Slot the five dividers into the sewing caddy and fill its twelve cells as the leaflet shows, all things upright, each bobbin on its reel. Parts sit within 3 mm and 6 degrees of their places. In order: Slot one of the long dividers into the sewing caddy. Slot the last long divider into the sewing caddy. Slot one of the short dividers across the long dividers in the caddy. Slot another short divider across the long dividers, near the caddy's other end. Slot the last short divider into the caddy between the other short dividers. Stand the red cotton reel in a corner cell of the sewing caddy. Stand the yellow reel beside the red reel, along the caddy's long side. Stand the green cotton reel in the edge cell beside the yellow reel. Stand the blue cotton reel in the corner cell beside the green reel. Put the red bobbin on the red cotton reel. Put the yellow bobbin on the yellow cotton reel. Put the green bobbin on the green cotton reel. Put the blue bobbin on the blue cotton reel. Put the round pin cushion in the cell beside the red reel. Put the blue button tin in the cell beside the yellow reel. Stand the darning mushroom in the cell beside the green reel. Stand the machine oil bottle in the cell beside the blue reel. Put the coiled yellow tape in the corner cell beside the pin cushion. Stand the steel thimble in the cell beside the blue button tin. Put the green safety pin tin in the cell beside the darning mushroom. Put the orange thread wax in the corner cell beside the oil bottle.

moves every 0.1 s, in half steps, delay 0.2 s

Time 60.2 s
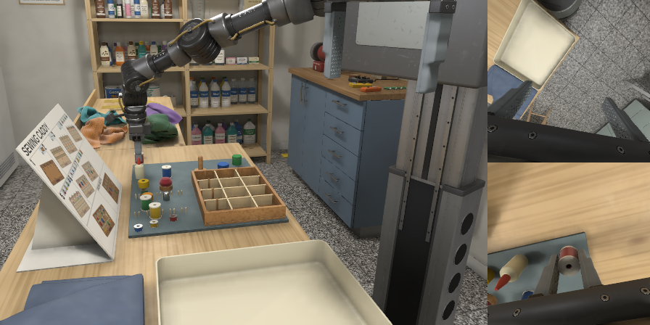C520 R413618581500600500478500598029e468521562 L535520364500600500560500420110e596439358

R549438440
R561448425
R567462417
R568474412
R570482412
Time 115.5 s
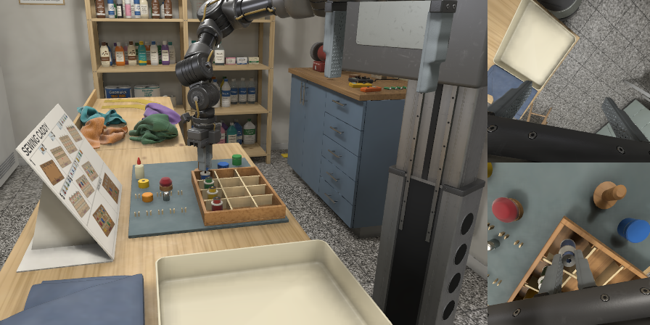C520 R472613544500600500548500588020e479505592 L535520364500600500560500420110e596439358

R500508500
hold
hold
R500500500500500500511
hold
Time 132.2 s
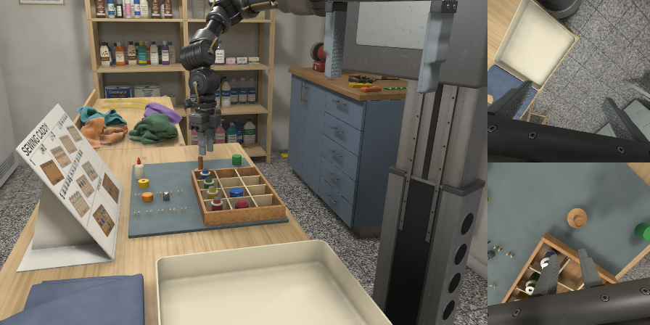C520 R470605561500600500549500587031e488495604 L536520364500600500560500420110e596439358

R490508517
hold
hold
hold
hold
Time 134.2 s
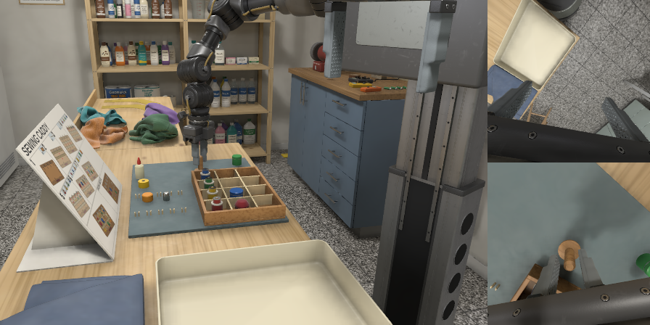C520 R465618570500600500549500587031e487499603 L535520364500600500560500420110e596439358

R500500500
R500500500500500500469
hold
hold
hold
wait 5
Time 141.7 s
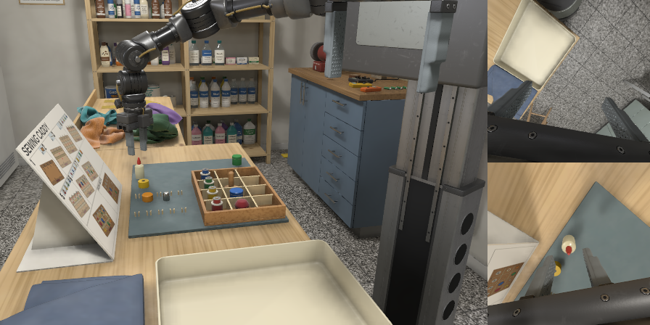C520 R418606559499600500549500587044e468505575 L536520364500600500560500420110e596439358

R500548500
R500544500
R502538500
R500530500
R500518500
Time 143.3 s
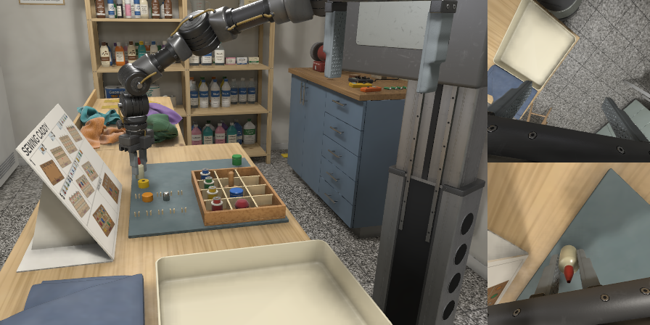C520 R418622559500600500548500588026e468516566 L535520364500600500560500420110e596439358

R522460496
R550448493
R578444488e526444584
R594450486
R603462484
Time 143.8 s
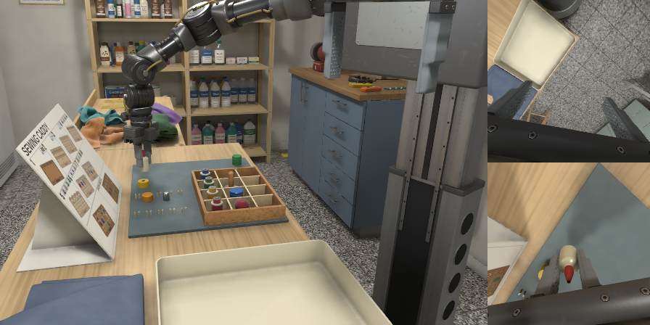C520 R424613558499600500548500588026e470510575 L535520364500600500560500420110e596439358

R607472483
R609478481
R609482482
R611486482
R611492482
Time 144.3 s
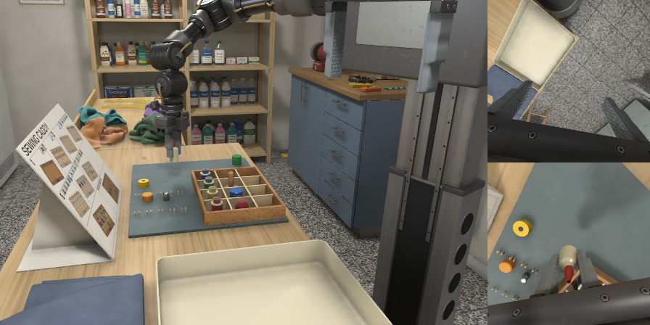C520 R449605554499600500548500588026e478500593 L535520364500600500560500420110e596439358

R611500482
R609506482
R601516484
R585526486
R561530489
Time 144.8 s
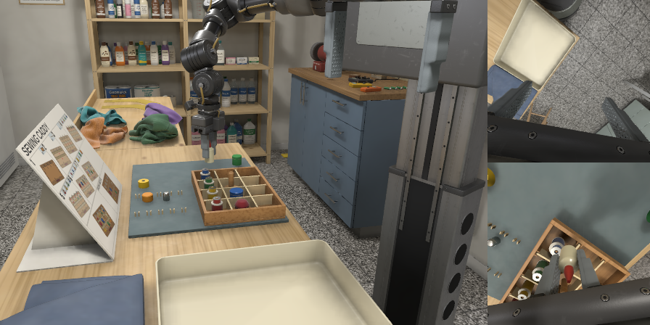C520 R474604549499600500548500588026e483499599 L536520364500600500560500420110e596439358

R535530493
R514524498
hold
hold
hold
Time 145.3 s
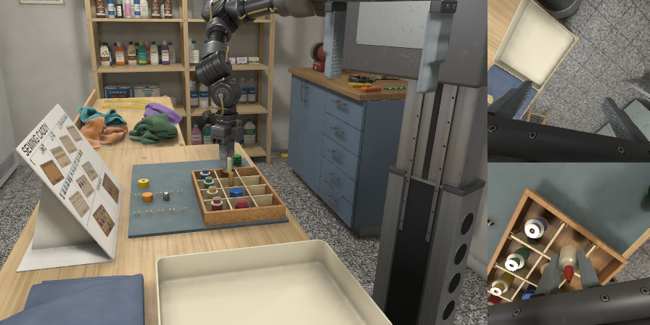C520 R488611547500600500548500588026e482504597 L535520364500600500560500420110e596439358

hold
R500510500
R498522500
R499532502
R500534502e493514487
R500532500e491510488
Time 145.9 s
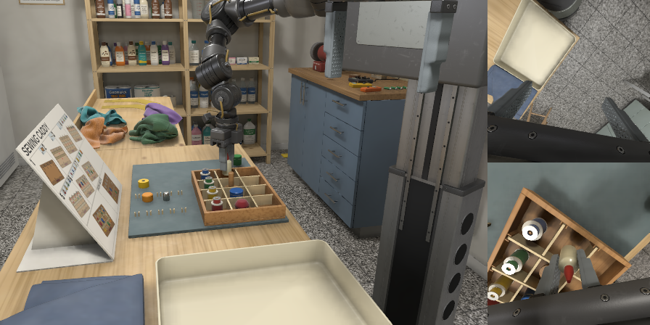C520 R488614547500600500548500588026e482505596 L535520364500600500560500420110e596439358

R500522498
R500512500
R502506500500500500512
hold
hold
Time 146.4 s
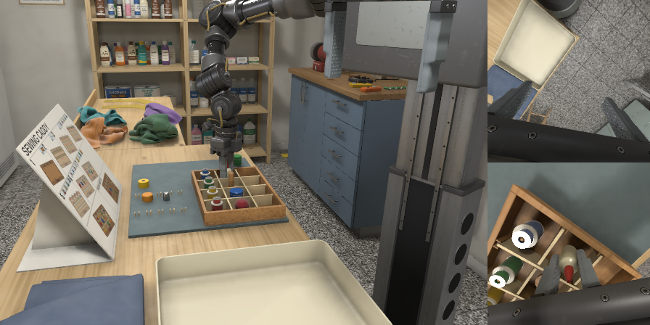C520 R487620547500600500548500588026e481508593 L535520364500600500560500420110e596439358

R500500500
R500496500
R500482500
R500460500
R500436500
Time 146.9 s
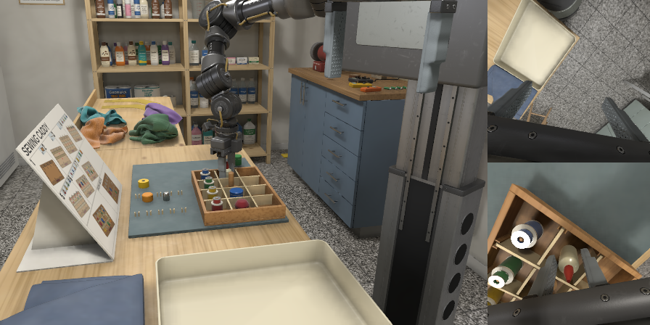C520 R488620547500600500548500588038e481508593 L535520364500600500560500420110e596439358

R496422501
R479432497
R455454495
R421478491
R396498489500502500510
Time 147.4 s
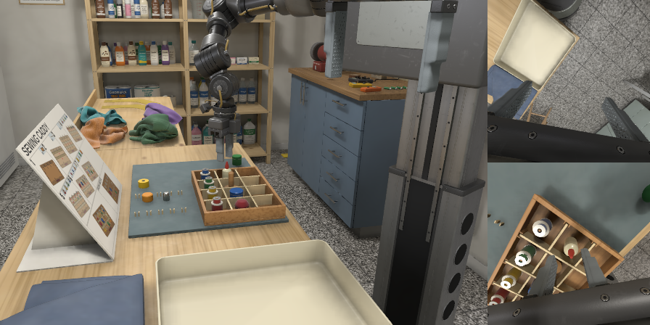C520 R485604547499600500548501588038e483501598 L536520365500600500560500420110e596439358

R383510487
R384518488
R384522488
R383526487
R387530487e463520435
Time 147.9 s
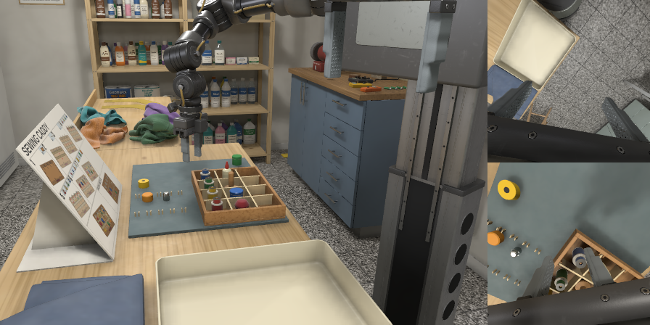C520 R459605545500600500549500587048e479501593 L535520364500600500560500420110e596439358

R387534487
R396536489
R413536491
R439532495
R462524497
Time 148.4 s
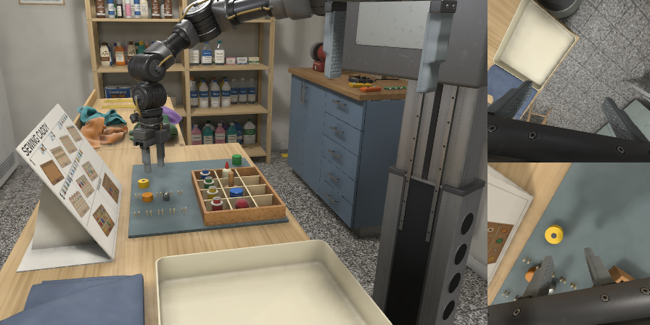C520 R432613542500600499549500587048e470507576 L535520364500600500560500420110e596439358

R485514500
hold
R500500500
hold
hold
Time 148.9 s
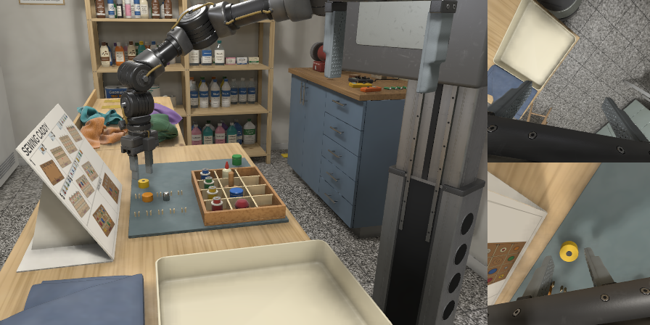C520 R425618541500600499549501587048e467512567 L535520364500600500560500420110e596439358

R500514500
R500528500502500500500
R502536500
R502530500
R500520500
hold
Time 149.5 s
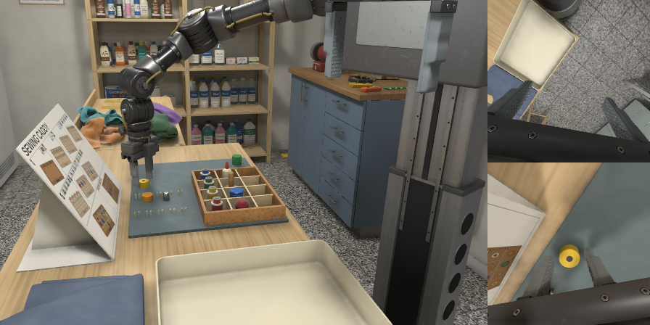C520 R425623541500600500549500587048e467514565 L535520364500600500560500420110e596439358

R500502500
R502500500
R502500500500500500460
R500500500500500500460
R500500500500500500460
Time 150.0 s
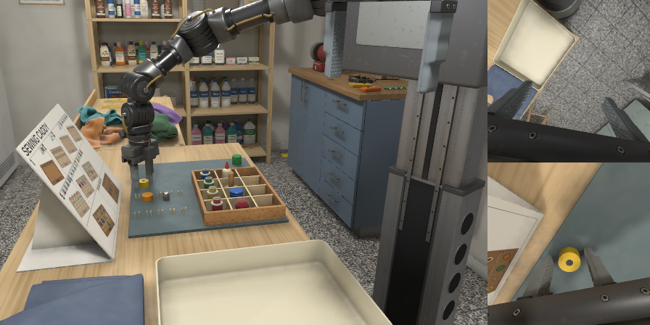C520 R425625541500600500549500587048e467516563 L535520364500600500560500420110e596439358

R500500500500500500460
R502500500500500500468
hold
R502490500
R504474499
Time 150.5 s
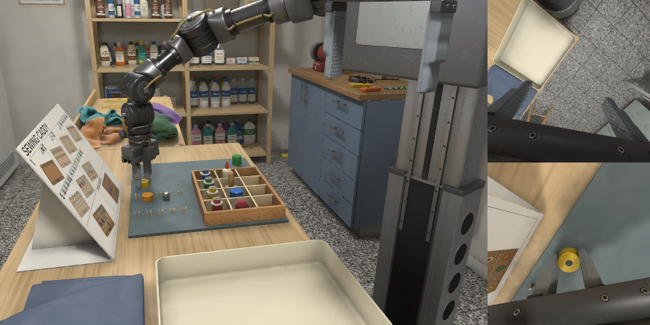C520 R425625541500600500549500587031e467516563 L535520364500600500560500420110e596439358

R520456491
R548444477
R575444464
R593454460500500498500
R600466456e507480527
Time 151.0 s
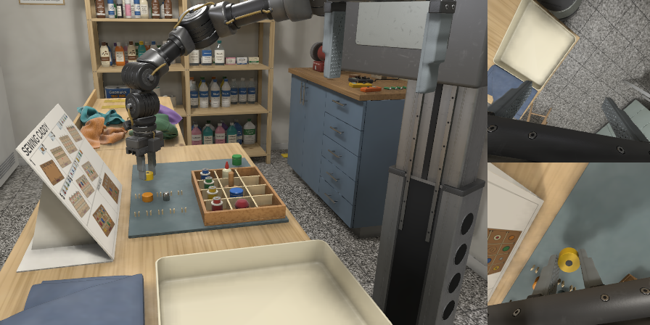C520 R431616538499600501549500587031e468511569 L535520364500600500560500420110e596439358

R604474453
R605480450
R607486450
R607490452
R607492452
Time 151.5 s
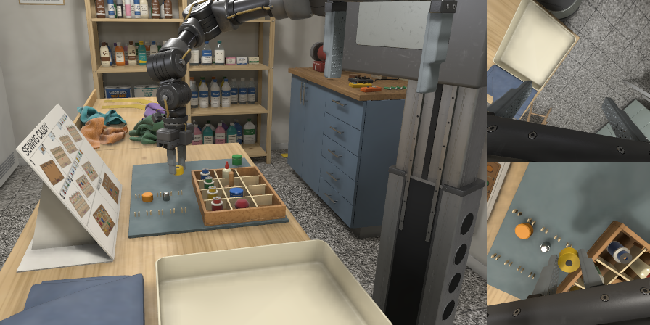C520 R456608526500600500549500587031e470507576 L535520364500600500560500420110e596439358

R606494452
R606498452e484522446
R606502452
R607504450
R605508450e484532397
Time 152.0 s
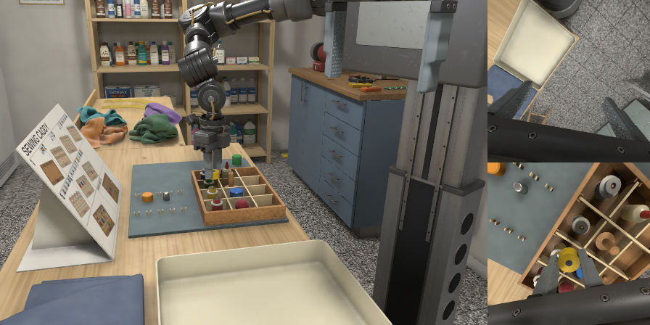C520 R480607516500600500549500587031e468512569 L536520364500600500560500420110e596439358

R606512452e483522376
R598514454e491520366
R587520461e501522374
R565524471e508522401
R541526481e511522439
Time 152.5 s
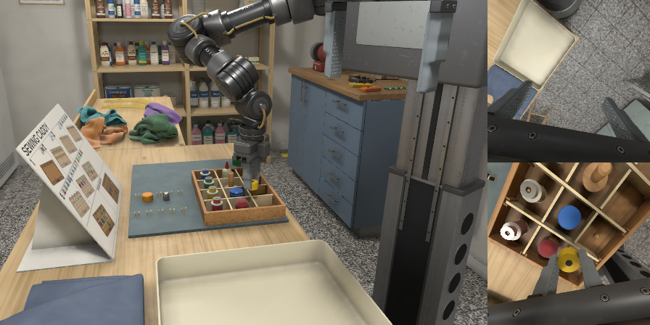C520 R508610502500600500549500587031e464519542 L535520364500600500560500420110e596439358

R521520493
R508510498
hold
hold
hold
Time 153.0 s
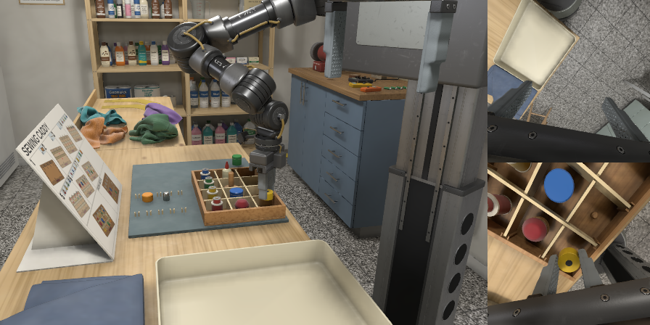C520 R515614499500600500549500587031e466523528 L535520365500600500560500420110e596439358

R500510502
R501522504
R501532506
R500534502
R500532500
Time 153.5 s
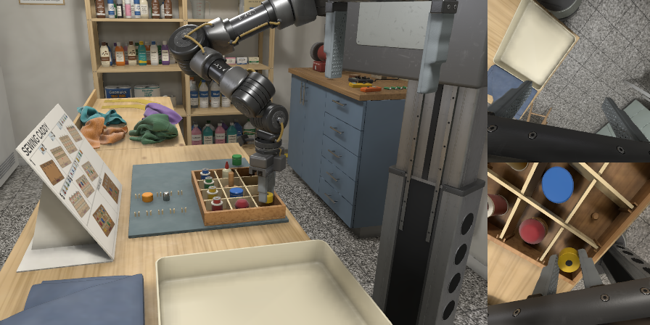C520 R516617499500600501549499587031e466525529 L536520364500600500560500420110e596439358

R500524498
R500514500
R500506500498500500510
hold
R502500500500500500500
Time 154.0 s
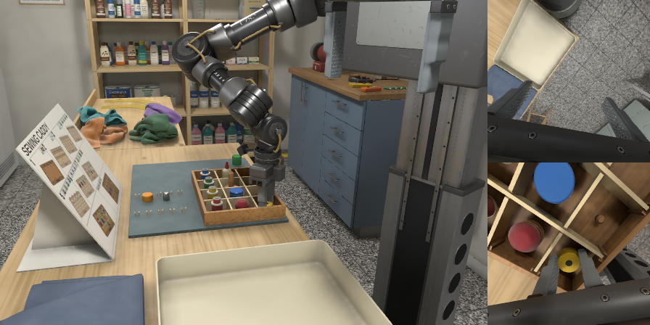C520 R515623499500600500549500587031e468529532 L535520364500600500560500420110e596439358

hold
R500496500
R500480500
R498462500
R490446502500502500500
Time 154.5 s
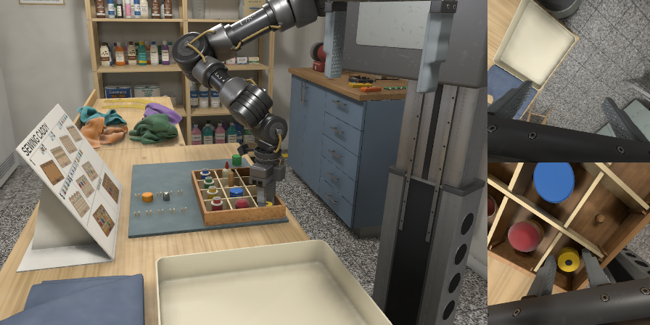C520 R515623499500600500549500587041e468530532 L535520364500600500560500420110e596439358

R477438506500504500500
R446444514500506500500
R415458522500510500500e479432578
R394476529500514500500e486436599
R386488529500516500489
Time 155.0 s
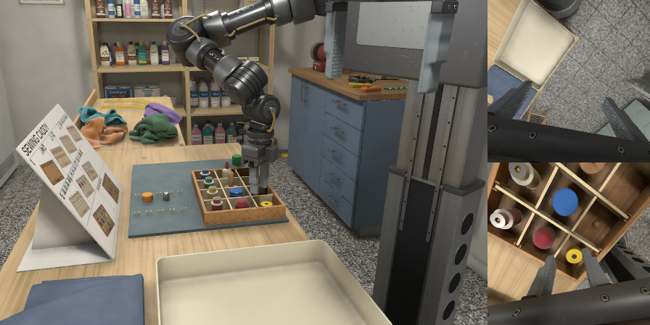C520 R508610501500600500552500586041e464520534 L536520364500600500560500420110e596439358

R384498532500516500500
R384502530500514500500
R386506529500514502500
R385510527499514502500
R386516529500516502500
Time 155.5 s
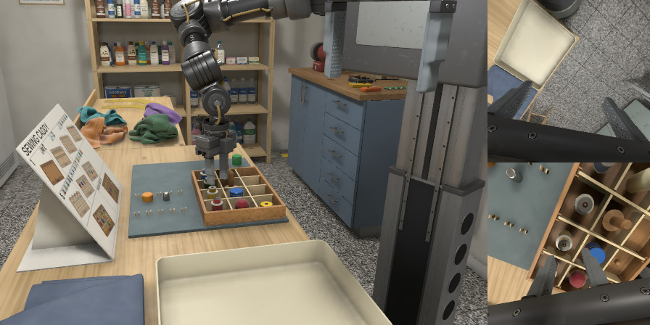C520 R480608509500600500562500578041e463508557 L535520365500600500560500420110e596439358

R390520528500514500500
R397524526500514500500e500500500
R415526522499510502500e498502492
R442526515499508502500
R465522509
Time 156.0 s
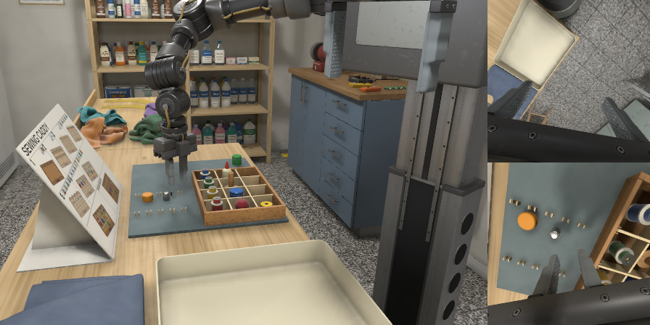C520 R453613516501600500571500570030e464506563 L535520365500600500560500420110e596439358

R485514506
hold
hold
hold
hold
R501510498502502500500
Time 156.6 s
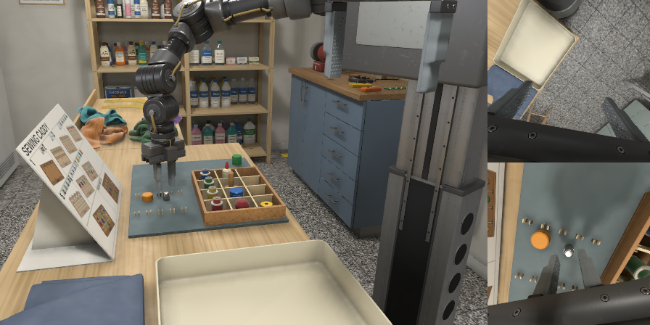C520 R446616518500600499573501568030e464507562 L535520364500600500560500420110e596439358

R501520498
R501530498
R500534500
R500530500
R500522500
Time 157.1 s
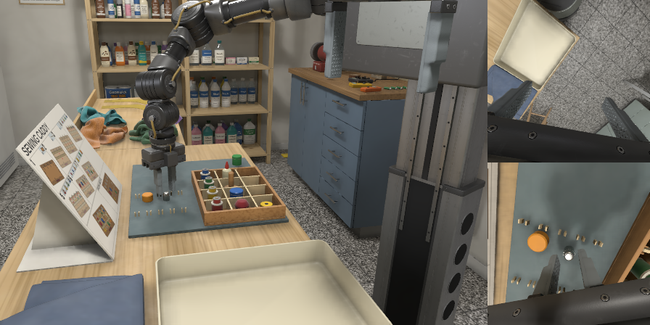C520 R446621517500600500574500568030e464510559 L535520364500600500560500420110e596439358

R500514502
hold
hold
hold
R500500500500500500470
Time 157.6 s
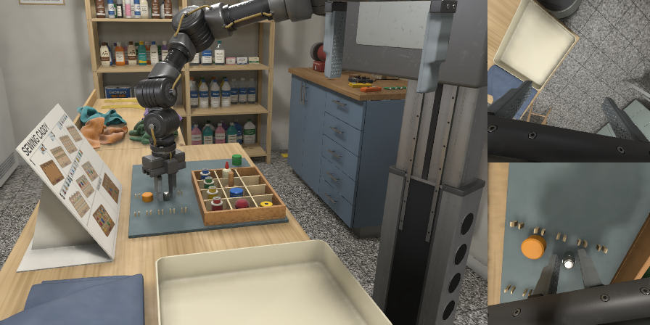C520 R446625517500600500574500568030e464513558 L535520364500600500560500420110e596439358

hold
hold
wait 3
R502488500
R502470500
R514450498500498500500
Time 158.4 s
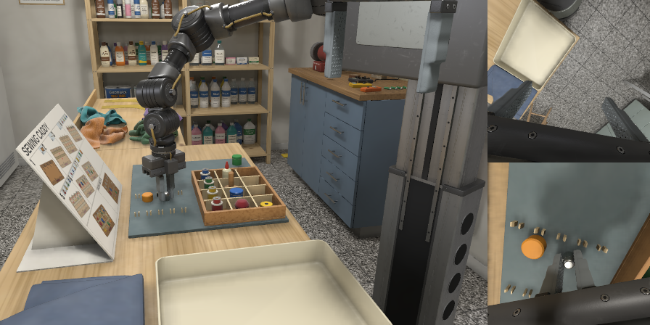C520 R446625517500600500574500568018e464513558 L535520364500600500560500420110e596439358

R537436501500496500500
R568436499500494500500
R593448499500492500500
R609464499500490500500e505488519
R620478500500490498500e503494512
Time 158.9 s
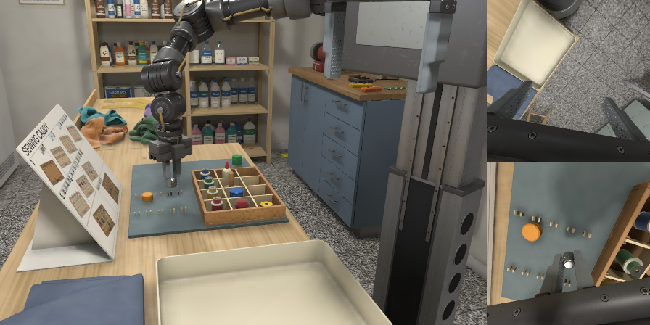C520 R453613517499600500572500569018e465506564 L535520364500600500560500420110e596439358

R619490498501488498500
R623498497501488498500
R621504498500488498500
R622510500500490498500
R614516500500490500500
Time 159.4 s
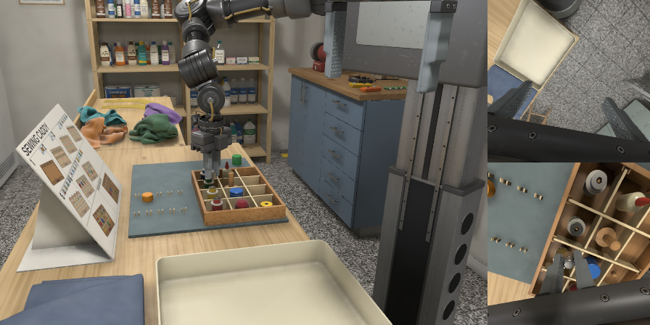C520 R482608517499600500565500576018e465506566 L535520364500600500560500420110e596439358

R601520499500490500500
R580524498500492500500e502548444
R551526499
R527520499
R511510501500498498500
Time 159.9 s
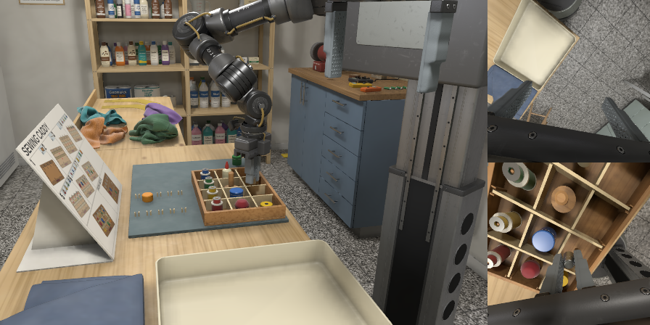C520 R508612516500600500559500581018e465518554 L536520364500600500560500420110e596439358

hold
R500500500500500500500
hold
hold
R500510500
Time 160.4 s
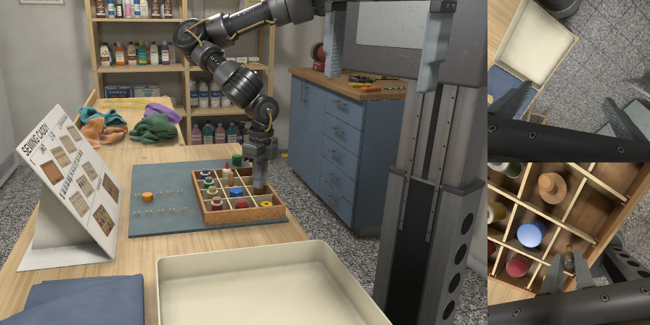C520 R512615516500600500558500582018e466521552 L535520365500600500560500420110e596439358

R499522502
R499532504
R499536502
R500532500
R502524500
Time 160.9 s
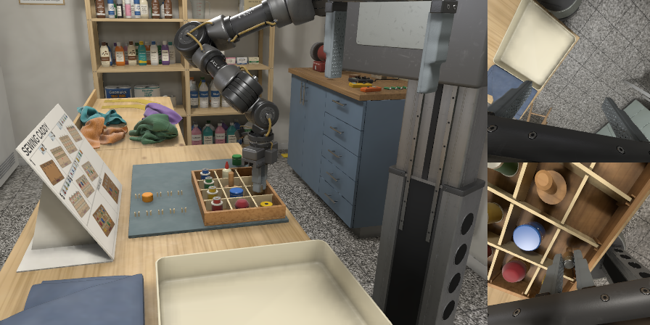C520 R511618516500600500558500582018e467524553 L535520364500600500560500420110e596439358

R502514500
R502506500500500500511
R500502500
hold
hold
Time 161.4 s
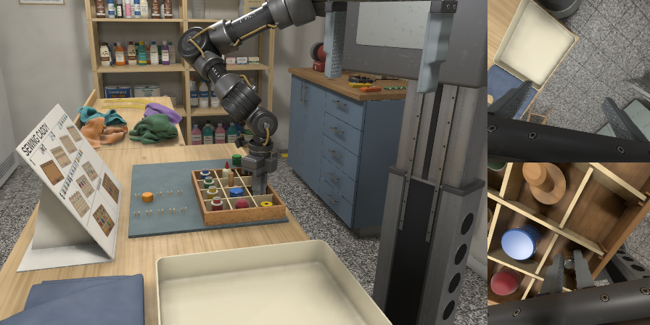C520 R512624516500600500558500582018e469527554 L535520364500600500560500420110e596439358

R500496500
R500482500
R500466500
R500450506
R496444517
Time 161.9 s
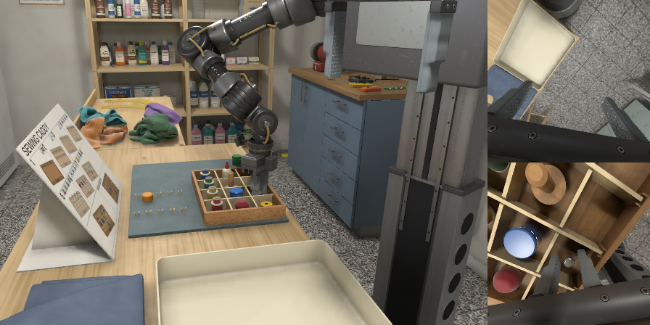C520 R512622516500600500558500582029e468526554 L535520364500600500560500420110e596439358

R489450546
R484464574e511452600
R480478598e532448641
R476486607500500500522e553444658
R475492612e568438654
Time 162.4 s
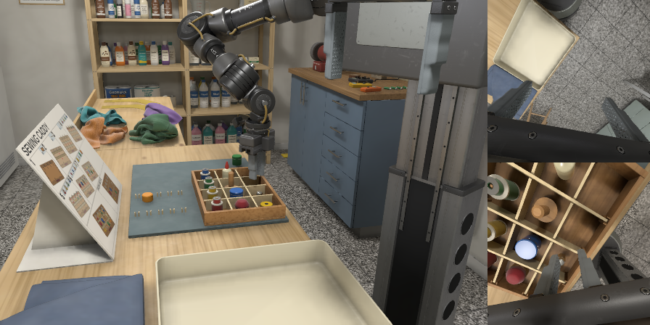C520 R509610527500600500558500582029e468517564 L535520364500600500560500420110e596439358

R476496609
R476498607
R474500610
R474502610
R474506610
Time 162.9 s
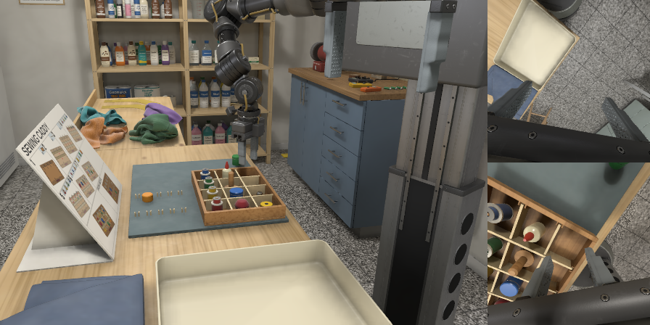C520 R504609552500600501558499582051e484502599 L535520365500600500560500420110e596439358

R476510609
R476512607
R479512594
R481514579
R486516559
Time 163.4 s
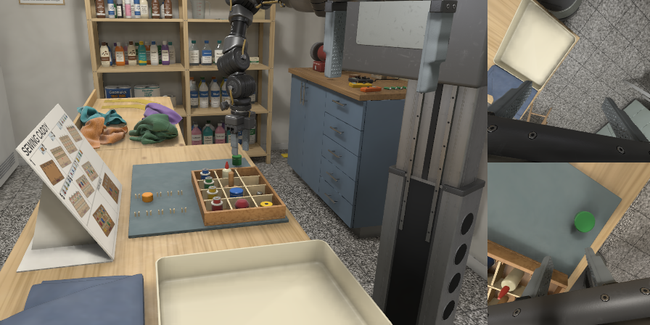C520 R497611581500600500558500582051e500489614 L536520365500600500560500420110e596439358

R493514537
R496508517
hold
hold
R502500500
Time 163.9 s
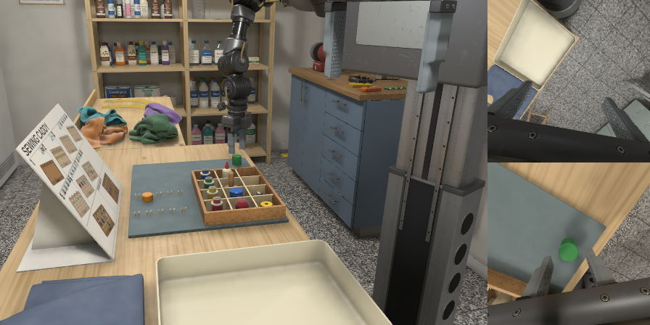C520 R495614593500600500558500582051e503486616 L535520365500600500560500420110e596439358

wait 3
R500510500
R498520499498498500500
R498528499
R498532499
R500530500
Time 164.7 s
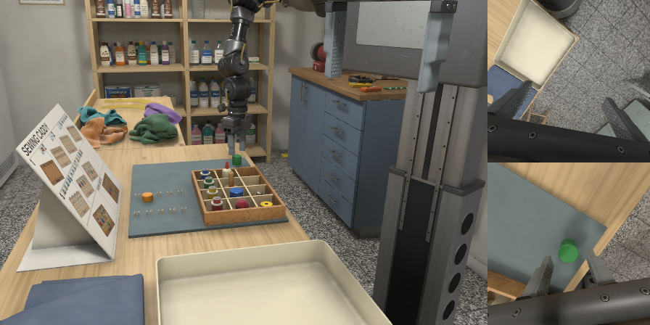C520 R495616593500600500557500582051e501488615 L536520364500600500560500420110e596439358

R502522501
R500512502
R500506500
hold
hold
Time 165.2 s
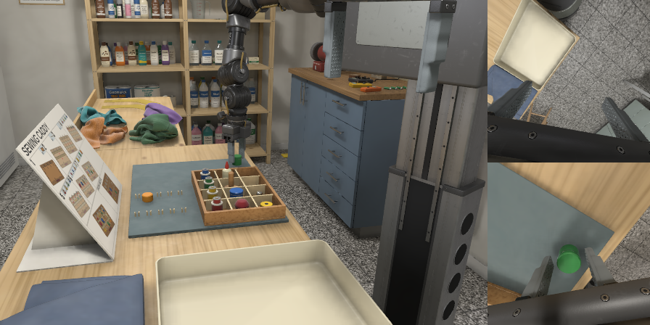C520 R494622593500600499557501582051e497492612 L535520364500600500560500420110e596439358

hold
R500500500500500500460
R500500500500500500460
R500500500500500500460
R502498500500500500460
R502498500500500500466
R500500500
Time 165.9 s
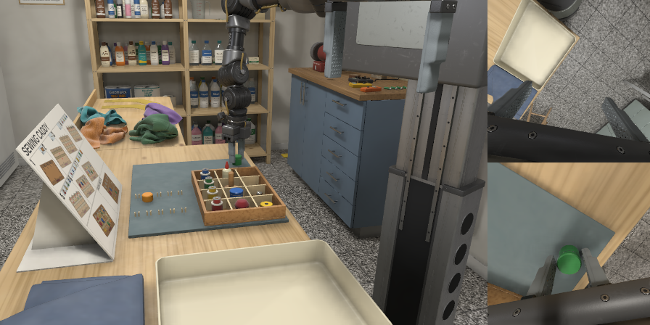C520 R494623593500600499557501582034e497493612 L535520364500600500560500420110e596439358

R500492498
R501478496
R505462480
R511452456500498500500
R517452428
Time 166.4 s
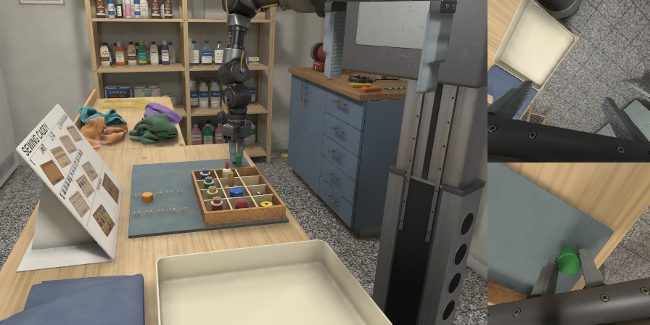C520 R495621592500600500557501582033e498491613 L535520364500600500560500420110e596439358

R520462410500496500500
R520474400500494500500
R521482398500494498500
R523488395500494498500
R525492397500494500500
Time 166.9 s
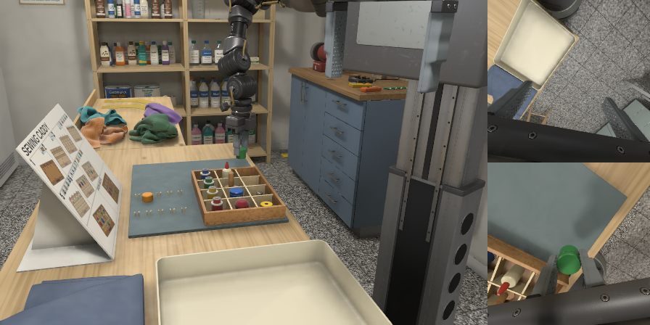C520 R498611575499600500555501584033e498490613 L536520364500600500560500420110e596439358

R525496395500494500500
R523502395e427566407
R521506404502496500500
R518508415502496500500
R516512434500496500500
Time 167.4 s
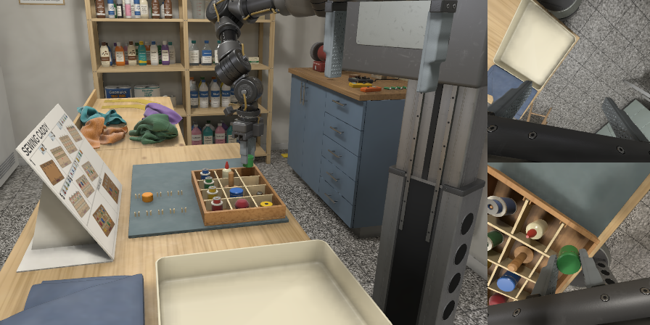C520 R504609549500600499551501586033e484504598 L536520365500600500560500420110e596439358

R511514456
R509512477500498500500
hold
hold
hold
